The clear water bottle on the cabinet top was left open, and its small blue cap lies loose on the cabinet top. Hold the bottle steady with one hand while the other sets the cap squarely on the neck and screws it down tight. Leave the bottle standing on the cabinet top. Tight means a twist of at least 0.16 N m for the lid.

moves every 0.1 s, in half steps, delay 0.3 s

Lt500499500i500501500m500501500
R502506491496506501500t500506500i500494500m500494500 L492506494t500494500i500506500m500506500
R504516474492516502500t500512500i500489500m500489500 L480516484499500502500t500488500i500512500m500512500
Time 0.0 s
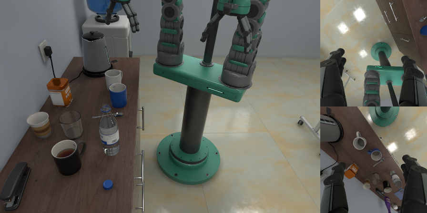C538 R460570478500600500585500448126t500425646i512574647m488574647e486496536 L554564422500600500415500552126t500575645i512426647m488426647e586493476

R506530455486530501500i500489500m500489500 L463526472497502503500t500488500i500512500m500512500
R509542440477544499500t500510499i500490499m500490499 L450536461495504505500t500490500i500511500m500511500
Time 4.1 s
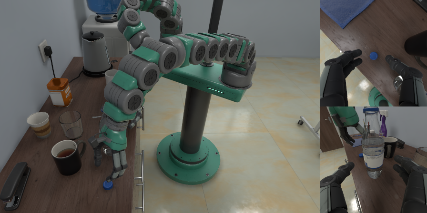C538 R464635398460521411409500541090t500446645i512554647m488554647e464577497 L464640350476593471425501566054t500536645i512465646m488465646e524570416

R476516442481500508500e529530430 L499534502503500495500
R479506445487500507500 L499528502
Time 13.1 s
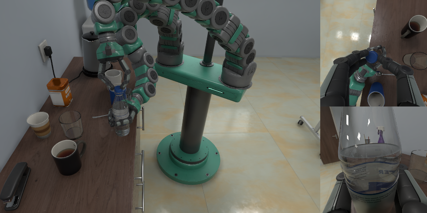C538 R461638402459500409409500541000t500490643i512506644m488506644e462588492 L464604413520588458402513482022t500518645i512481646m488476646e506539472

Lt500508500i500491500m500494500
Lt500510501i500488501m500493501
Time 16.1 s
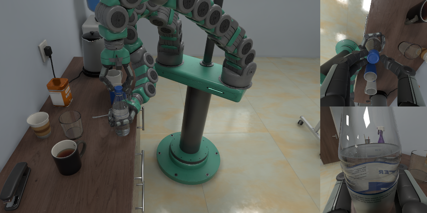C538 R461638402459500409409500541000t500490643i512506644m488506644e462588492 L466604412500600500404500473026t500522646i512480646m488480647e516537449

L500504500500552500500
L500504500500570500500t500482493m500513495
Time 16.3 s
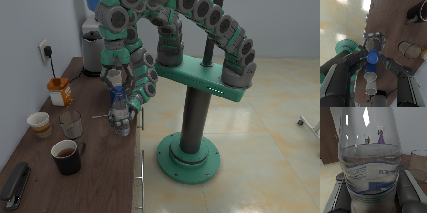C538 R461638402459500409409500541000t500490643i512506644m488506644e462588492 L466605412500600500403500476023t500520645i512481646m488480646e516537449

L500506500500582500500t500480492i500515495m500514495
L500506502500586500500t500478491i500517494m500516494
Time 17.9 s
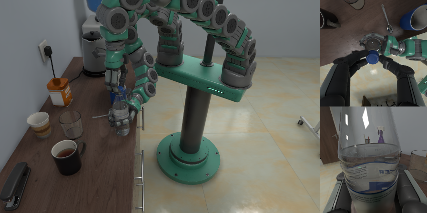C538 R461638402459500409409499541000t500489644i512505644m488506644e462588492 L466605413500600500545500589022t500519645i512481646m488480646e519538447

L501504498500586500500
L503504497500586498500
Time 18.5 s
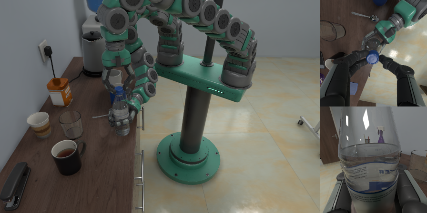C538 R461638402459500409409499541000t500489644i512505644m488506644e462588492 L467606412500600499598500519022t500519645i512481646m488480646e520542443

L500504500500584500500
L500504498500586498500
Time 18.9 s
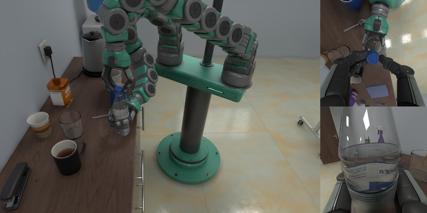C538 R461638402459500409409500541000t500489644i512505644m488506644e462588492 L466606412499600500592500460021t500519645i512481646m488480646e521545440

L500504500500568500500
L500504500500566500500
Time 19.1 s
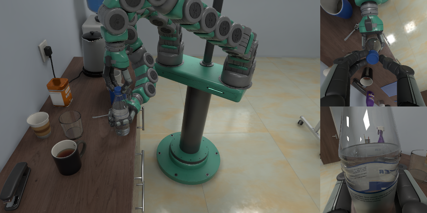C538 R461638402459500409409500541000t500489644i512505644m488506644e462588492 L466606412500600499576500435021t500519645i512481646m488480646e521545440

L500504498500566498500
L500506500500566498500
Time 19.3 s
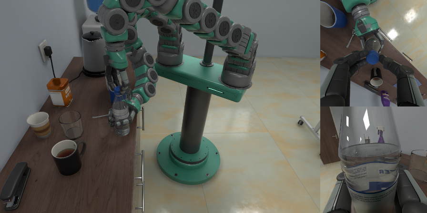C538 R461638402459500409409500541000t500489644i512505644m488506644e462588493 L466606412500600499558500419022t500519645i512481646m488480646e521546440

L498506500500566498500
L500504498500566500500i500518493m500516494
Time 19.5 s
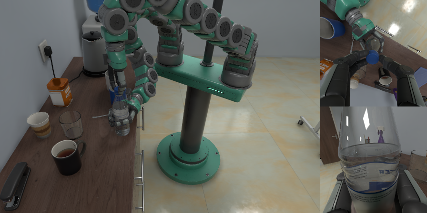C538 R461638402459500409409500541000t500489644i512505644m488506644e462588492 L466606412500600499538500407022t500519645i512481646m488480646e521546440

L498504500500554500500
R500498500500500500500 L500500500500482500500
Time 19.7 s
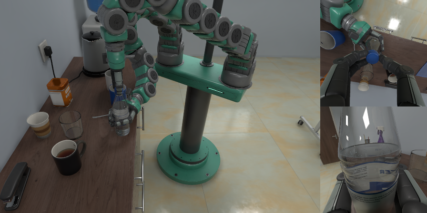C538 R461638402458500409409500542000t500490644i512505644m488505644e462588492 L466606412500600499516499401022t500519645i512480646m488481646e521546440

hold
hold
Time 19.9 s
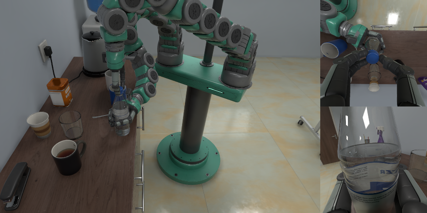C538 R461638402458500409409500542000t500490644i512505644m488505644e462588492 L466606412499600500495500400022t500519645i512480646m488481646e521546440

hold
hold
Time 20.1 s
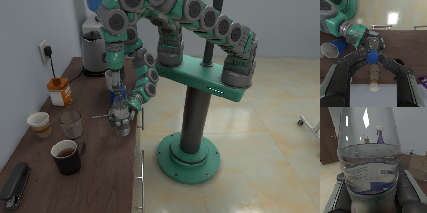C538 R461638402458500409409500542000t500490644i512505644m488505644e462588492 L466606412500600500512500401022t500519645i512481646m488480646e520544442

R500500500 L500500500500510500500
L500500500500520500500t500484494i500514495m500512496
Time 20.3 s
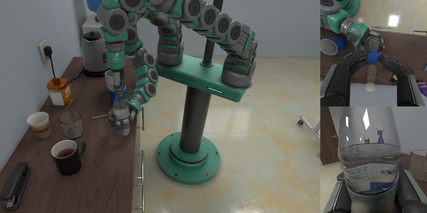C538 R461638402458500409409500542000t500490644i512505644m488505644e462588492 L466606412500600500512500401022t500519645i512481646m488480646e520544442

Rt500506498i500498499m500498500 L500500500500518500500t500485495i500513496m500511496e500500502
Lt500483494i500515495m500513496
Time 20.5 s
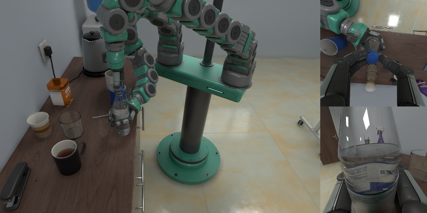C538 R461638402458500409409500542000t500490644i512505644m488505644e462588492 L466606412500600500509500400022t500519645i512480646m488481646e520544442

Lt500480492i500517494m500514495
Lt500477490i500519493m500516494
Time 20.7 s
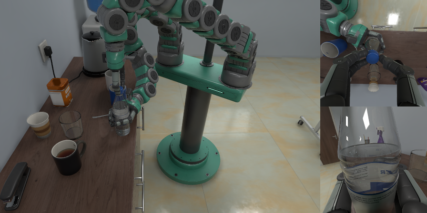C538 R461638402458500409409500542000t500490644i512505644m488505644e462588492 L466606412500600500502500400022t500519645i512480646m488481646e520544441

Lt500483493i500514495m500512496
Lt500494498i500505499m500504499
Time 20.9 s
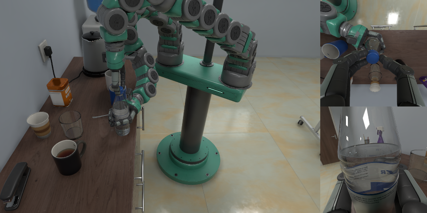C538 R461638402458500409409500542000t500491643i512505644m488506645e462588492 L466606412500600500502500400022t500519645i512480646m488481646e520544442

Lt500501500i500499500m500499500
Lt500502500i500499500m500499500
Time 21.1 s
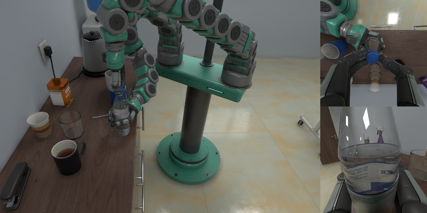C538 R461638402458500409409500542000t500491643i512505644m488506645e462588492 L466606412500600500502500400022t500519645i512480646m488481646e520544442

Lt500502500i500498500m500498500
Lt500502500i500498500m500498500
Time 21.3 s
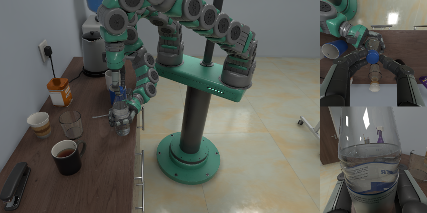C538 R461638402458500409409500542000t500491643i512505644m488506645e462588492 L466606412500600500502500400024t500520646i512479646m488480646e520544442

Rm500496498 Lt500506500i500495500m500494500
Lt500508500i500492500m500490500
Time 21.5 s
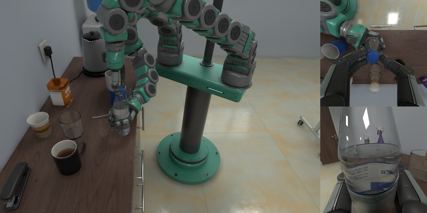C538 R461638402458500409409500542000t500491643i512505644m488506645e462588492 L466606412500600500502500400026t500522646i512478646m488479646e520544442

Li500494500m500492501
Li500497500m500497501
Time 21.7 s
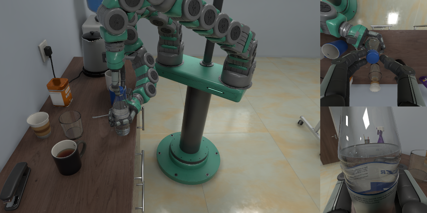C538 R461638402458500409409500542000t500491643i512505644m488506645e462588492 L466606412500600500501500400028t500523646i512477647m488478646e520544442

Rm500498500 L500498498
L500486498499500502500m500501500e503480514
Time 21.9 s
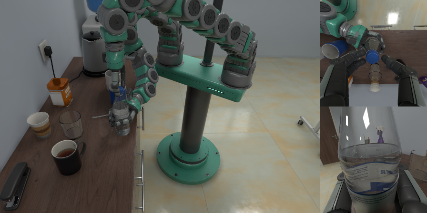C538 R461638402458500409409500542000t500491643i512505644m488505644e462588492 L466606412500600500501500400038t500528646i512473647m488472646e520544442

L500472500495500505500e504458528
R500496498 L503454505494500508500e509442539
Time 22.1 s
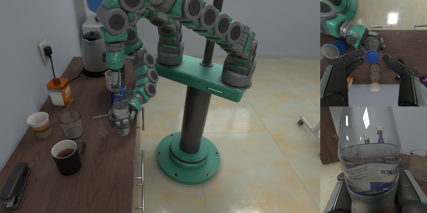C538 R461638402458500409409500542000t500491643i512505644m488505644e462588492 L466606412500600500501500400042t500530646i512471647m488471647e520544442

R499492494 L507446504494500508500e517444535
R496490484 L518440516
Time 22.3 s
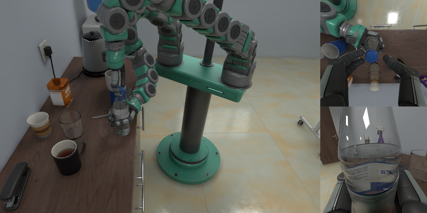C538 R461638402458500409409500542000t500491643i512505644m488506645e462588492 L466603412498600498501498400042t500530646i512471647m488471647e521540444

R492490473 L529444520
R490494459 L535452525500500498500
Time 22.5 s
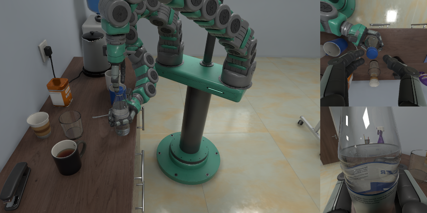C538 R461638402458500409409500542000t500491643i512505644m488506645e462588492 L466597412495600497501497400042t500530646i512471647m488471647e522534448

R488496447 L535460525501500498500
R486498442 L530472522503500495500
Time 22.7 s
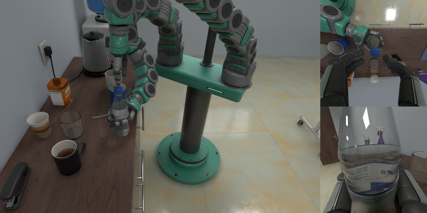C538 R460637399458500409409500542000t500491643i512505644m488506645e463587491 L469592414494600496501496400042t500530646i512471647m488471647e525529451

R484500440 L525478517
R486500442 L517484512501500498500
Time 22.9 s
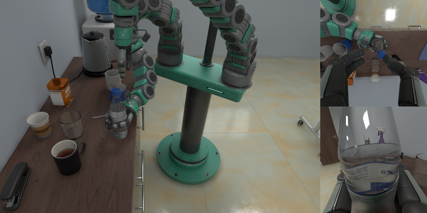C538 R459636394458499409409500542000t500491643i512505644m488506645e464588489 L473587417495600496501496400042t500530646i512471647m488471647e528524454

R487500444 L512488507
R489500455 L505494503
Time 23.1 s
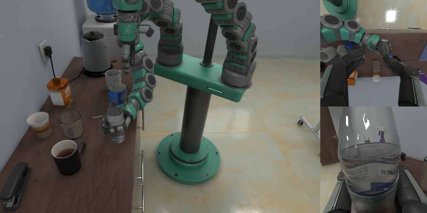C538 R458637389458499409409500542000t500491643i512505644m488506645e465588487 L475585418496600496501496400042t500530646i512471647m488471647e529523455

R494502466
R496504482
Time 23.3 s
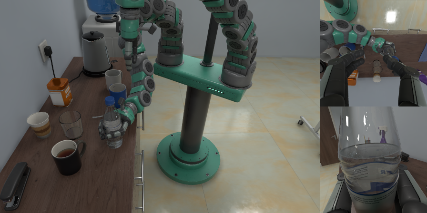C538 R455637381458499409409500542000t500491643i512505644m488506645e468588482 L477584420497600497501497400042t500530646i512471647m488471647e531521457

R498504492
hold
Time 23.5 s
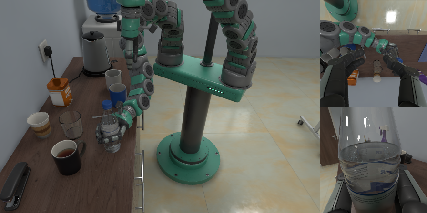C538 R455637378458499409409500542000t500491643i512505644m488506645e470589480 L477583420497600497501497400042t500530646i512471647m488471647e531521457

hold
R502500500
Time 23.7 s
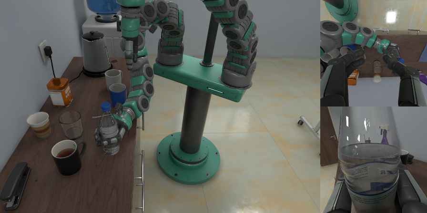C538 R454638377458499409409500542000t500491643i512505644m488506645e471589478 L477583420497600497501497400042t500530646i512471647m488471647e531521457

Ri500499500m500496498
R500502500t500504498m500497499
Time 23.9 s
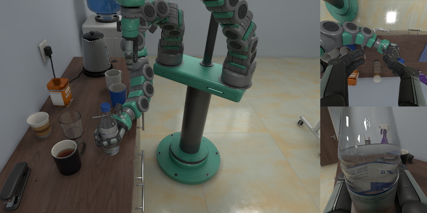C538 R454638377458500409409500542000t500491643i512505644m488506645e471589478 L477583420497600497501497400042t500530646i512471647m488471647e531521457

R500502500t500501500m500499500
Rt500499500i500500499m500501501
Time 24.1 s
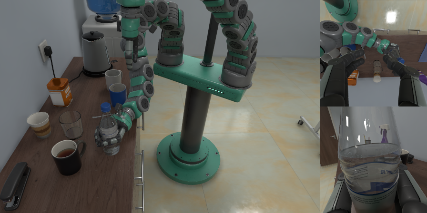C538 R455638377458500409409500542000t500491643i512505644m488506645e471589478 L477583420497600497501497400042t500530646i512471647m488471647e531521457

Rt500499500i500501500m500502500
Rt500499500i500502500m500502500
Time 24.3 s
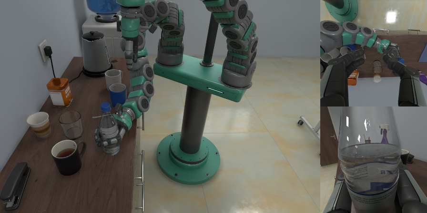C538 R454638377458500409409500542000t500490643i512506644m488506645e471589478 L477583420497600497501497400042t500530646i512471647m488471647e531521457

Rt500498500i500503501m500503500
Rt500494500i500508501m500508501
